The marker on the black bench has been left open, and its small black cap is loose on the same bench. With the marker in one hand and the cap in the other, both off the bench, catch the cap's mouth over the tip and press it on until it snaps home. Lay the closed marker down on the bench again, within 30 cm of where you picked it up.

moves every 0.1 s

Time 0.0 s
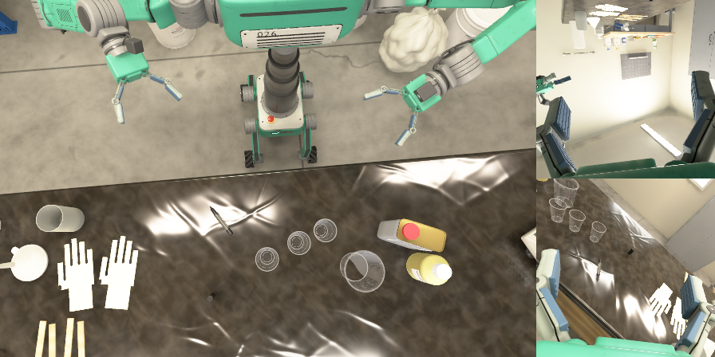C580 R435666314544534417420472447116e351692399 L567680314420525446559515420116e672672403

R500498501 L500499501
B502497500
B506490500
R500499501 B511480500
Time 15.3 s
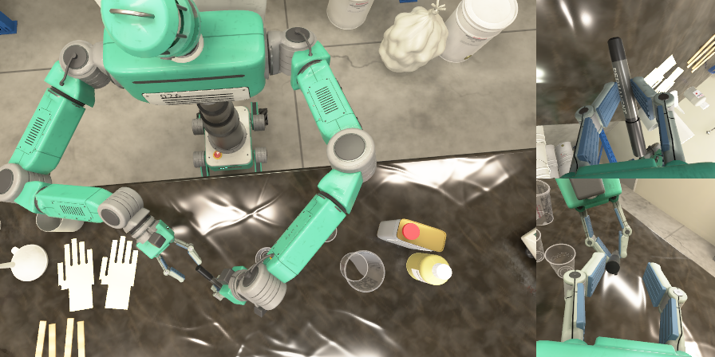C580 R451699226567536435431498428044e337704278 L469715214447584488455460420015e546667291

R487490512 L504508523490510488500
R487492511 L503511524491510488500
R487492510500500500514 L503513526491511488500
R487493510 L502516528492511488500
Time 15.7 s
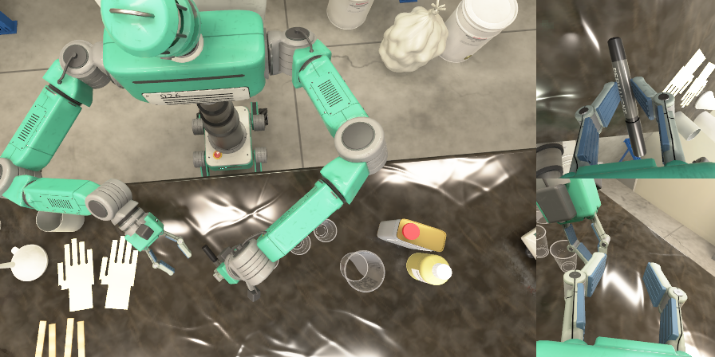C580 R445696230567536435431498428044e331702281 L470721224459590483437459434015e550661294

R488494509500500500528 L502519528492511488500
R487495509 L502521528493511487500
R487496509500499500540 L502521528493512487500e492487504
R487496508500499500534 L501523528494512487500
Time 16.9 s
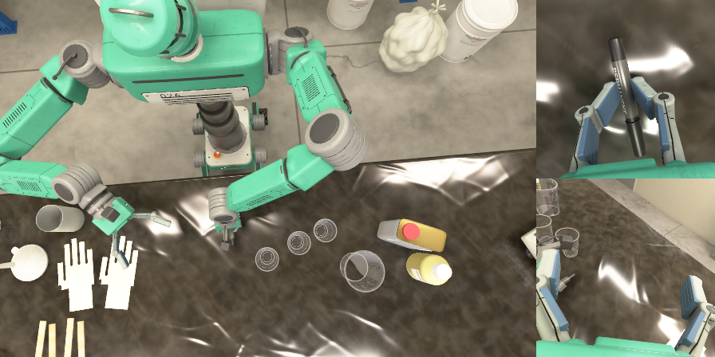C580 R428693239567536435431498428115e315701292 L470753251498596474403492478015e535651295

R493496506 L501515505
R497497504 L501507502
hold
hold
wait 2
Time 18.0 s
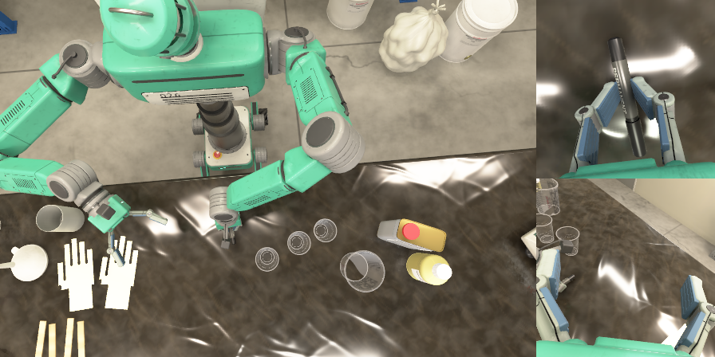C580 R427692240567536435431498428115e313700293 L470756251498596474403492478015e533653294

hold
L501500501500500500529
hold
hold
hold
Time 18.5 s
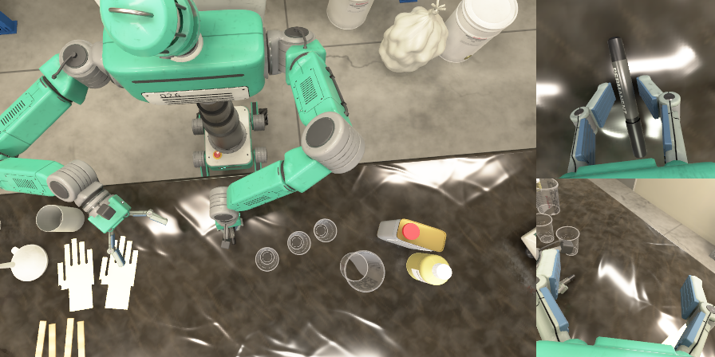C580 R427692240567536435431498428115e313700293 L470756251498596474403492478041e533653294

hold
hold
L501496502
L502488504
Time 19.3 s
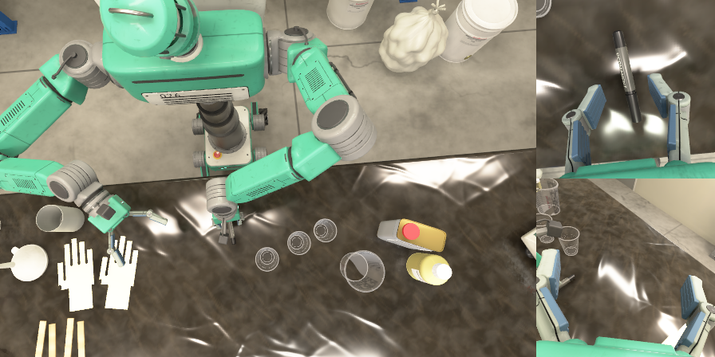C580 R426692240567536435431498428116e313700293 L470740255498596473403492479060e537646299

L502459512500500500540e508481516
L501475508500499500540
L501490504500500500532
L501499501
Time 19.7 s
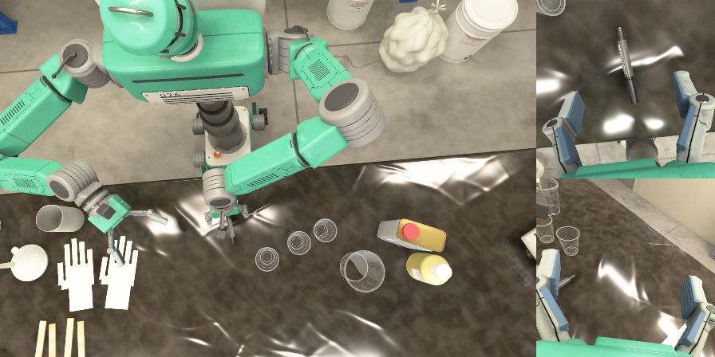C580 R426692240567536435431498428115e313700294 L470732258498596473403492479104e540640304

hold
hold
hold
hold
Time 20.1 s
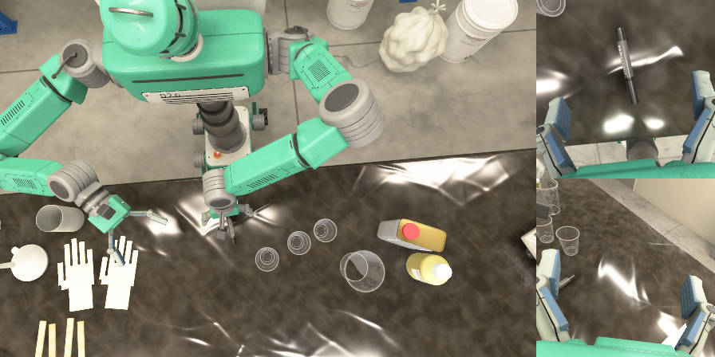C580 R426692240567536435431498428116e313700294 L470732258498596474403492479116e540640304

hold
hold
hold
hold
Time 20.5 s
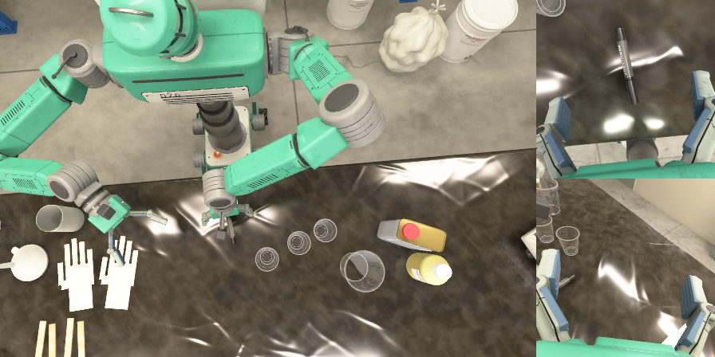C580 R427692240567536435431498428116e313700294 L470732258498596474403492479116e540640304

done
